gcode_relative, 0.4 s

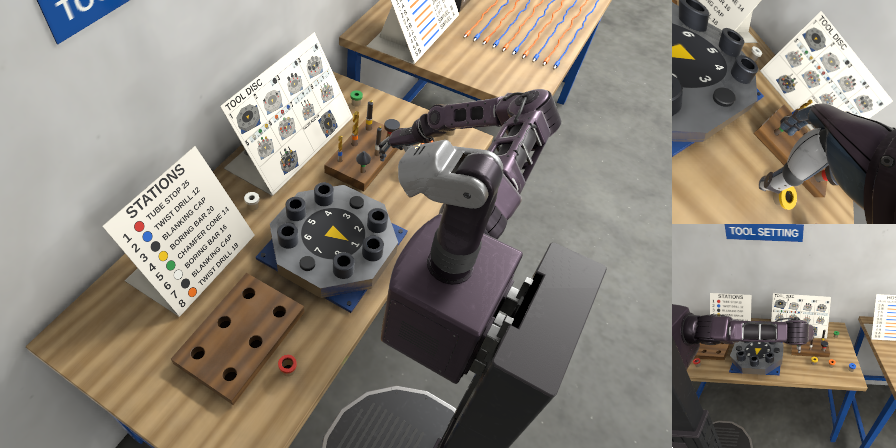R 373 -506 926, 0 1 -100, 99 16 0, 68, tips 12 -1 104, 20 80 105, 5 80 105, -8 34 55, -18 33 50. Base. Camera -47 472 1997, 33 -52 -79, -84 -54 1

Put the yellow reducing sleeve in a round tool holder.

G91 G1 X9.2 Y-82.2 Z-28.5 A-0.2 B0.4 C-15.5 S67.8
